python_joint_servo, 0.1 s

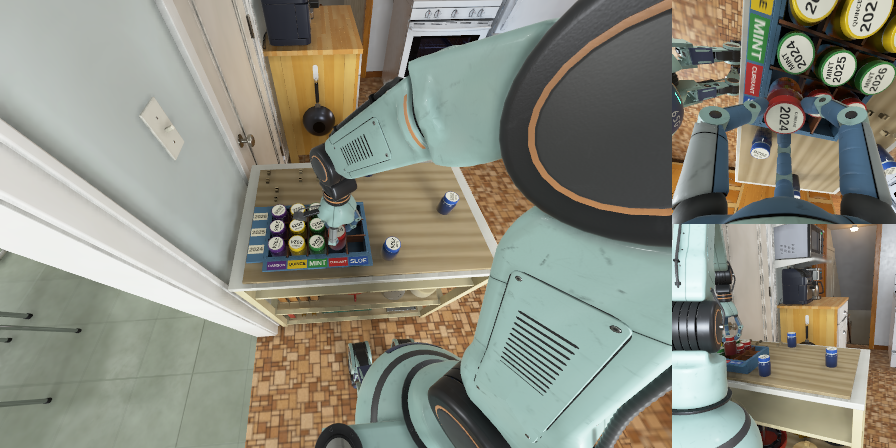R joints -27 12 119 -6 43 47, 350 180 153, 0 -1 -100, 96 -27 0, 41, tips 0 -28 146, 25 15 146, -24 14 146. Torso joints 278. Base. Head -4 58. Camera 42 206 683, 53 -4 -85, -7 -100 0
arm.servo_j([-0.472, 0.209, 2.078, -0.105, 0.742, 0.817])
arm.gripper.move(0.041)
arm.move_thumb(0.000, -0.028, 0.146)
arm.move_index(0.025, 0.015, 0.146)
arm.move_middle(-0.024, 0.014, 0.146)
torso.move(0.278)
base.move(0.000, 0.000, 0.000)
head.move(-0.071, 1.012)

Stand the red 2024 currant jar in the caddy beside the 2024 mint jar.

arm.servo_j([-0.466, 0.212, 2.084, -0.095, 0.728, 0.804])
arm.gripper.move(0.026)
arm.move_thumb(0.000, -0.007, 0.137)
arm.move_index(-0.001, 0.000, 0.132)
arm.move_middle(0.002, -0.001, 0.132)
head.move(-0.073, 1.010)
